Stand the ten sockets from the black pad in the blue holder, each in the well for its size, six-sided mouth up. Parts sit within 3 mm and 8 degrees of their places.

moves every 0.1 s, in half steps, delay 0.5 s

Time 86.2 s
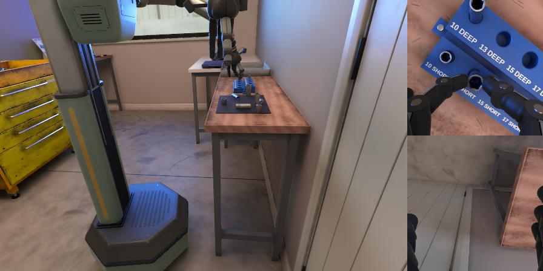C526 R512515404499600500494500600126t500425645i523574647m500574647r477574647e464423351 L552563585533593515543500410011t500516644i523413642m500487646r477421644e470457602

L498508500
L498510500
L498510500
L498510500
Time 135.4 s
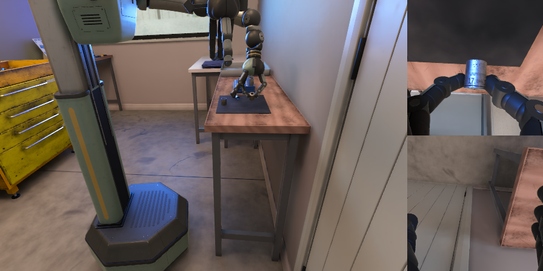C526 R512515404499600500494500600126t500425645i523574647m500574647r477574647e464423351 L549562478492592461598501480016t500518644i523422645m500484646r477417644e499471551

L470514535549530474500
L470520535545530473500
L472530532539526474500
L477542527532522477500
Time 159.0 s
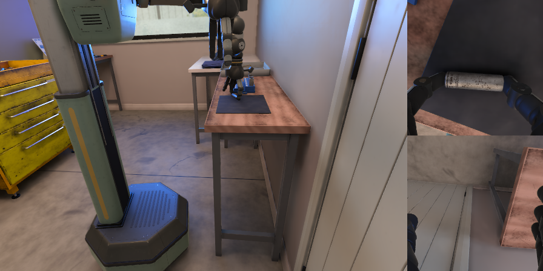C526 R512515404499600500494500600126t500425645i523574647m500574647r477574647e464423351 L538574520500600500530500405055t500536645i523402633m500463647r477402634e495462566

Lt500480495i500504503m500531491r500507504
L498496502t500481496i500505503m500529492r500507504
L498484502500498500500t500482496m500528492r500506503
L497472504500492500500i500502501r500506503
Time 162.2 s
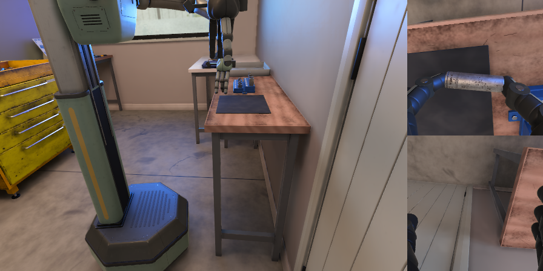C526 R512515404499600500494500600126t500425645i523574647m500574647r477574647e464423351 L525567531500600500525500597052t500535644i523421645m500465646r477423645e485466585

L493522505500472498500
L495524503500488500500
L498516502500496500500
hold
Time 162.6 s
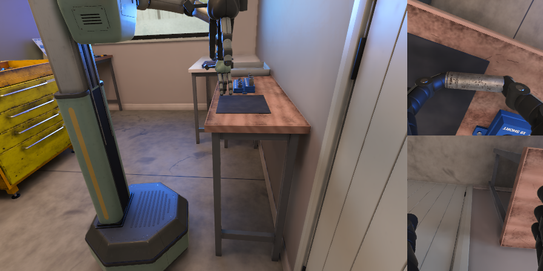C526 R512515404499600500494500600126t500425645i523574647m500574647r477574647e464423351 L522570533499600500479500598052t500535644i523421645m500465646r477423645e483470587

hold
L498500500500500500500t500491499m500515498
Lt500500499m500501500
Lt500501500m500499500
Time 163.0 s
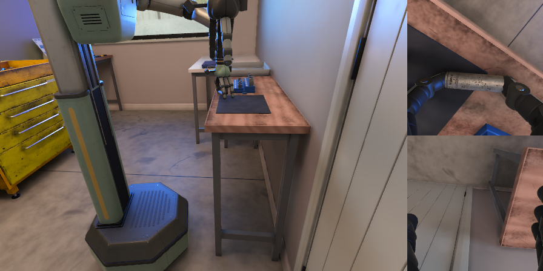C526 R512515404499600500494500600126t500425645i523574647m500574647r477574647e464423351 L521575533500600500462500592051t500535644i523421645m500465646r477423645e482474588

L498498500
Lt500499500m500499500
Lt500499500m500498500
Lt500504500i500498499m500495500r500498499
L498496500t500509500i500488493m500491500r500488494
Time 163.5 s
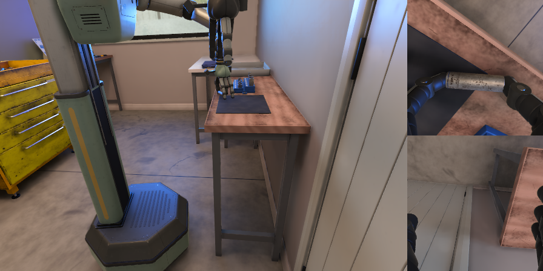C526 R512515404499600500494500600126t500425645i523574647m500574647r477574647e464423352 L521575534500600500461500592054t500537645i523421645m500465646r477423645e482474588

L498490502t500509500i500485491m500490500r500483491
L498484502t500506500i500484490m500496500r500486492
L498482502t500502500i500487491r500487491
L498482500i500491493m500502500r500490492e504486499
L498482500i500494495e507480497
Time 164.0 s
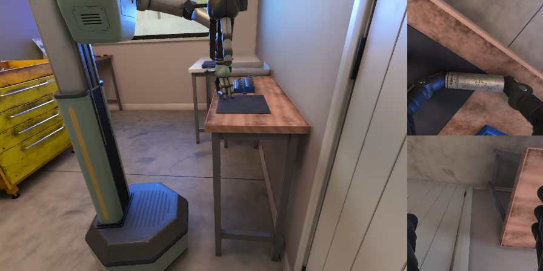C526 R512515404499600500494500600126t500425645i523574647m500574647r477574647e464423352 L521575533500600500462500592058t500538645i523421645m500462646r477422645e482474588

L498484500e504482499
L498490502r500497497e505488497
Le502494498
hold
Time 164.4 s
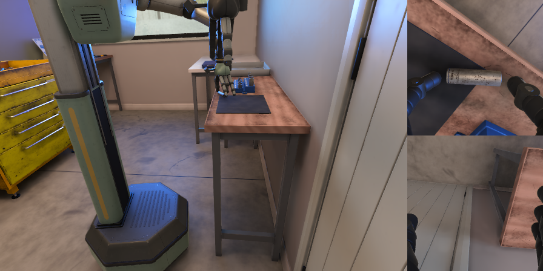C526 R512515404499600500494500600126t500425645i523574647m500574647r477574647e464423351 L521572533500600500462500592073t500546645i523403634m500455646r477405636e482473589

Lr500496496
L498498500t500498500m500502500r500497497
L498494500501508496500t500495500m500506500
L496492501503520492500t500491500m500509500
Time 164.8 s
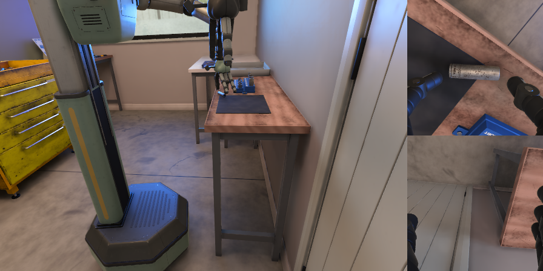C526 R512515404499600500494500600126t500425645i523574647m500574647r477574647e464423351 L521569533500600500462500592072t500546645i523398629m500456646r477400632e482469589

L495490505504534487500t500489500m500511500
L493488505503544480500t500488500m500511500r500497497
L493488507502552476500t500498500m500504500
L490490508500556474500t500490498i500502502m500515497r500499499
L492490511497558473500t500498500i500500499m500501500r500497497
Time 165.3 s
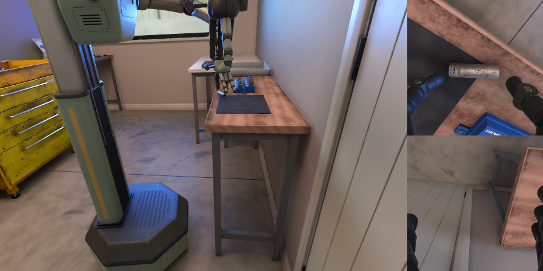C526 R512515404499600500494500600126t500425645i523574647m500574647r477574647e464423351 L521568534502600500466500594066t500543645i523397629m500459646r477400632e482469589

L492490511494560475500t500496500m500502501
L492492511490560476500t500492499i500501501m500510498r500497498
L492494509488560476500t500500501i500498498m500500501r500496496e419500557
L494496509486560475500t500497500m500503500e421502547
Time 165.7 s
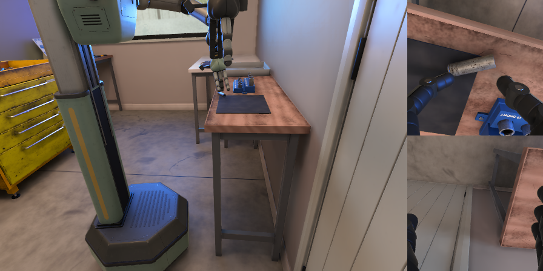C526 R512515404499600500494500600126t500425645i523574647m500574647r477574647e464423351 L521566535517599500499500600047t500534645i523397629m500469646r477401632e478467594

L494498509483558479500t500502501i500497497m500494502e428500540
L494502511481558480500i500496496
L498502510479558482500i500496496m500496500
L498508510480552484500
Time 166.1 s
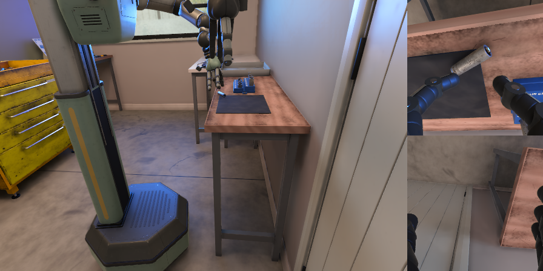C526 R512515404499600500494500600126t500425645i523574647m500574647r477574647e464423351 L520565536532593484542501591032t500528644i523401632m500478645r477401632e465467606

L499514508482544489500
L497518506487532494500
L498520502492518497500
L496512499496508497500
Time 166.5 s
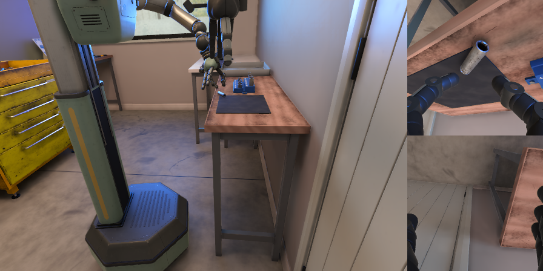C526 R512515404499600500494500600126t500425645i523574647m500574647r477574647e464423352 L519564538533585459576501565036t500528645i523400632m500474647r477398629e449467615

hold
hold
hold
L500512498t500498500i500497497m500501500
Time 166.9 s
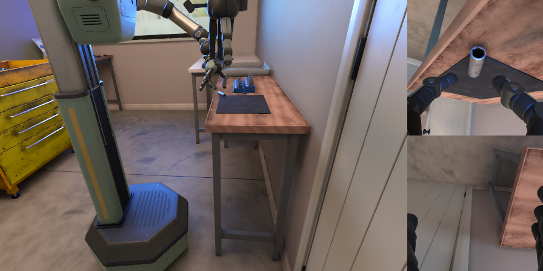C526 R512515404499600500494500600126t500425645i523574647m500574647r477574647e464423352 L519568539524577441592502540038t500529645i523400632m500473646r477398629e447469616

L500524498t500495500m500504500
L500530498
L500526498t500499500m500501500
L498518500t500494498i500497498m500508498r500501502
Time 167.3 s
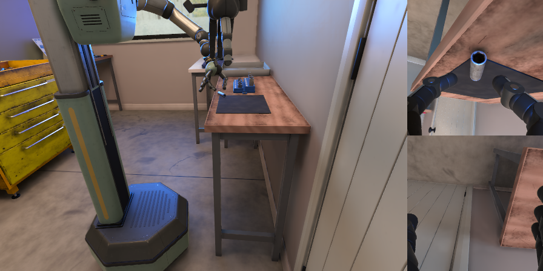C526 R512515404499600500494500600126t500425645i523574647m500574647r477574647e464423352 L519569539524576440592501538038t500529645i523400632m500473646r477398629e447470615

L498508500t500499500i500496497m500501500r500499500
Lt500498500m500503500r500500501
L494504499502500502500t500492498i500501500m500509497r500504503
Lt500488496i500505504m500516494r500507506
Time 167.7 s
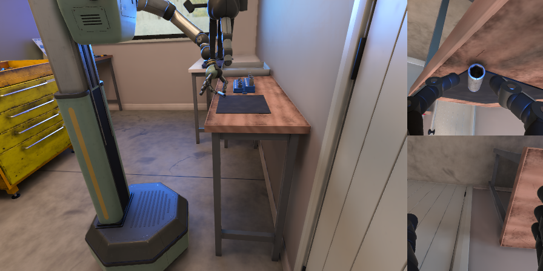C526 R512515404499600500494500600126t500425645i523574647m500574647r477574647e464423352 L519574539524576440592501538031t500525645i523401632m500476646r477398629e449472614

Lt500501500i500497497m500497501r500499499
Lt500505502i500495495
Lt500507503i500492493m500490504
Lt500507503m500496502r500498498
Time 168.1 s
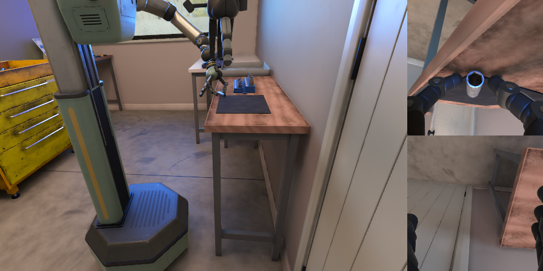C526 R512515404499600500494500600126t500425645i523574647m500574647r477574647e464423352 L519575539525576440592501539026t500523644i523399631m500479646r477398629e450473614

Lt500502502i500496496m500501501
L500502500t500497501i500498498m500507500
L500500500
Lt500496500m500507499
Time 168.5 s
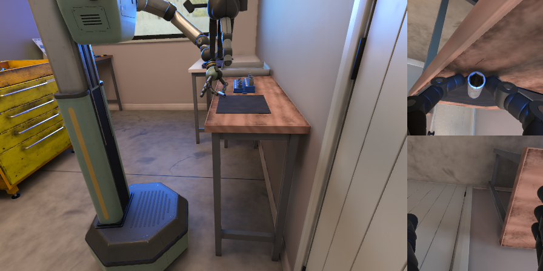C526 R512515404499600500494500600126t500425645i523574647m500574647r477574647e464423352 L519575539524577440592501538022t500520643i523402633m500480646r477399630e450473614

Lt500496500m500507499
Lt500496500
Lt500498499m500505498r500500501
Lt500494498i500500499m500510496r500504504
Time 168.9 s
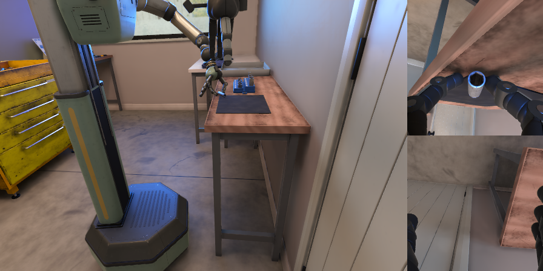C526 R512515404499600500494500600126t500425645i523574647m500574647r477574647e464423352 L519575539524577440592501539021t500519644i523400632m500481647r477398629e450473614

Lt500490496i500503503m500516493r500506505
Lt500489496i500506505r500508506
Lt500489496i500506504r500507505
Li500506504r500507505
Li500505503r500507504
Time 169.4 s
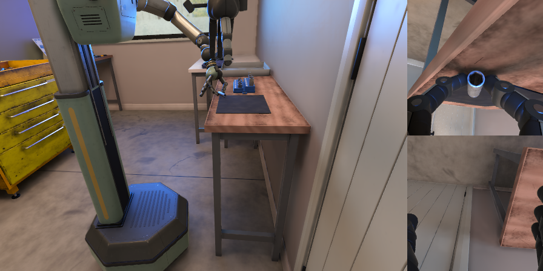C526 R512515404499600500494500600126t500425645i523574647m500574647r477574647e464423352 L519575539524577441592501539015t500518645i523400632m500485647r477397629e450473614

Li500507504r500507504
Li500507504r500507504
Li500507504r500507504
L496498499t500486494i500505503m500519491
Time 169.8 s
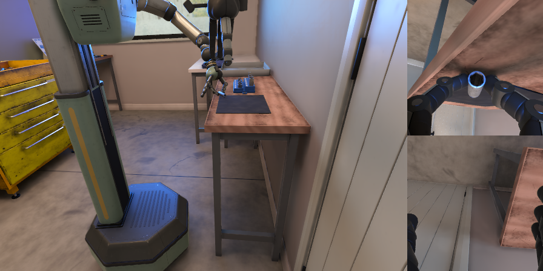C526 R512515404499600500494500600126t500425645i523574647m500574647r477574647e464423352 L519575539524577440592501539013t500517645i523406636m500487646r477405635e450473614

L496484499t500479490m500530484r500505502
L503468505504504503500t500477489i500502501m500533481r500504502
L520450516517512505500t500483493i500502501m500525488r500504502
L536438528531520509500t500487495m500521491e554450479
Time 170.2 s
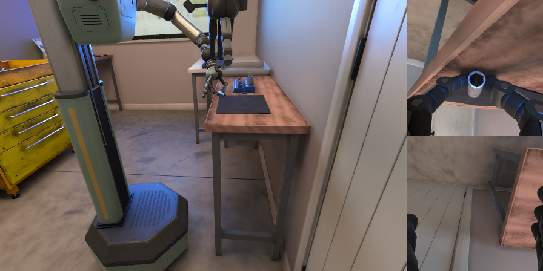C526 R512515404499600500494500600126t500425645i523574647m500574647r477574647e464423352 L519575539524577440592501539013t500517645i523414641m500487646r477413640e450473614

L548436539541528511500t500485493m500524488e584438462
L557436544549532512500t500482492i500501500m500528485
L557442546553534511500t500480491m500531483
L559444547556534508500t500478489i500501500m500534480
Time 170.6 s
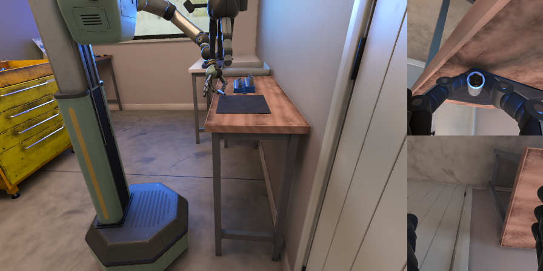C526 R512515404499600500494500600126t500425645i523574647m500574647r477574647e464423352 L519572539523577441593502538012t500516644i523419644m500487646r477420644e449472614

L555450546554534503500i500502501
L553456546555534499500
L555460548555534497500
L555464548554534493500
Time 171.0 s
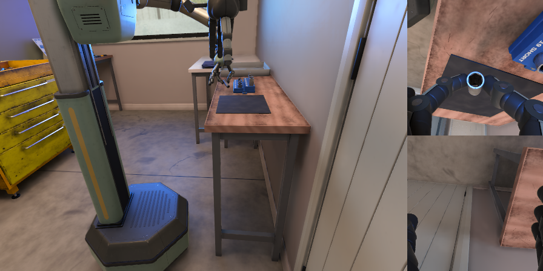C526 R512515404499600500494500600126t500425645i523574647m500574647r477574647e464423352 L528560547507592462598501520012t500516644i523420645m500486646r477422645e463460607

L553470546553534489500
L553476548553534487500e534478431
L550484549554534483500
L550492549550534480500
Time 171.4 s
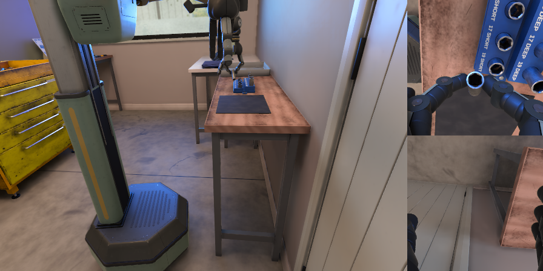C526 R512515404499600500494500600126t500425645i523574647m500574647r477574647e464423352 L540550558500600499600500495011t500516644i523422645m500486646r477423645e481448591

L549508547546534478500e516530478
L543524544543530477500e513558494
L531540534532524481500e510570504
L521548522520516487500e505572507
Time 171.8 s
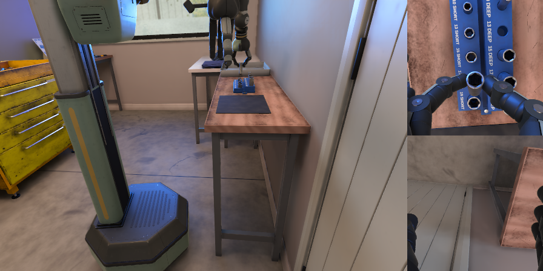C526 R512515404499600500494500600126t500425645i523574647m500574647r477574647e464423351 L552544569510593536596500471011t500516644i523423646m500486646r477423645e489442576

L508544512512508492500e499562506
L501532506e501546506
L498516502500502498500t500484494i500501500m500526487r500501500e499524506
Lt500490497i500502500m500517493r500502501
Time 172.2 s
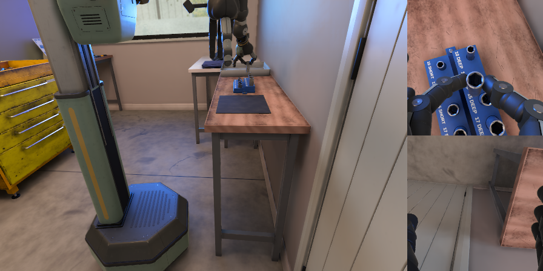C526 R512515404499600500494500600126t500425645i523574647m500574647r477574647e464423351 L564545579534573559586500450011t500515644i523423646m500486646r477423645e493446571

Lt500491497i500501500r500501500
Li500499500m500516493
Lr500499500
L498502500499500504500
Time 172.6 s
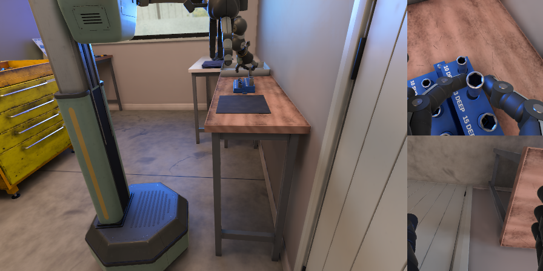C526 R512515404499600500494500600126t500425645i523574647m500574647r477574647e464423351 L567554582543564563583500444011t500515644i523423646m500486646r477423645e493458572

L498506500497500508500
L498508500
L496508501
L496508501
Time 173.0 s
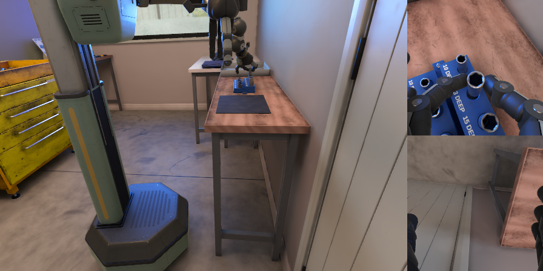C526 R512515404499600500494500600126t500425645i523574647m500574647r477574647e464423351 L567555582543564563582500443013t500517645i523423646m500486647r477424645e493459573

L498508500e500518502
L498508500e497522504
L498510502e498520498
L498508502e501512496
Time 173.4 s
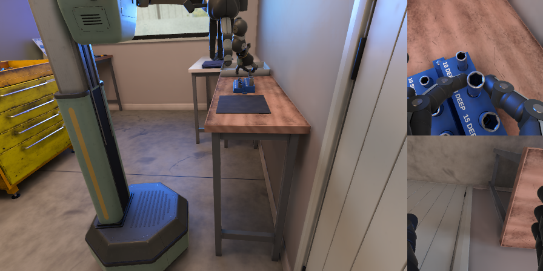C526 R512515404499600500494500600126t500425645i523574647m500574647r477574647e464423351 L567556582541567562582502443013t500517645i523423646m500486647r477423646e493460573

L498508500e501512494
L498508500
L498508500
L496508499
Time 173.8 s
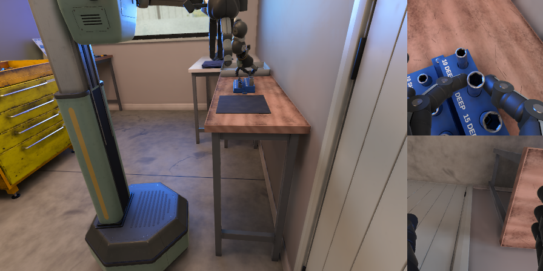C526 R512515404499600500494500600126t500425645i523574647m500574647r477574647e464423351 L567558582541567562582502443013t500517645i523423646m500486647r477423646e492463573

L496508499
L498508502
L498508502
hold
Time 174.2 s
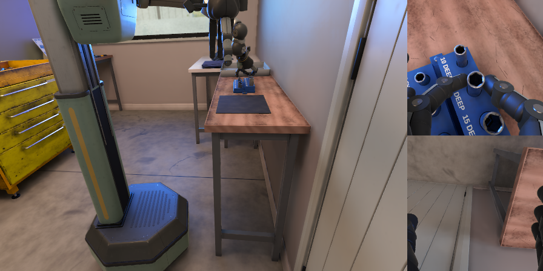C526 R512515404499600500494500600126t500425645i523574647m500574647r477574647e464423351 L567561582541567562582502443013t500517645i523423646m500486647r477423646e492465573

L498500500
Lt500487494i500499499m500519491
Lt500489496m500516493
Lt500492497m500513495
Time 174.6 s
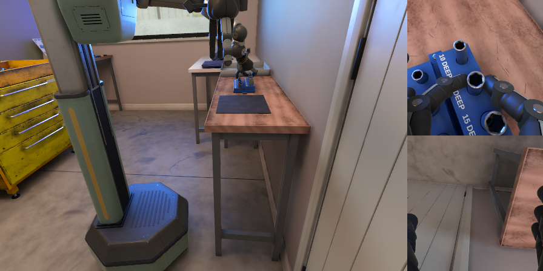C526 R512515404499600500494500600126t500425645i523574647m500574647r477574647e464423351 L567563582541567562582502443013t500517645i523423646m500486647r477423646e492466573

Lt500498500i500500501m500504499
L498498502t500501500m500501500
Lt500501500i500501501m500499500
L498498502t500501500
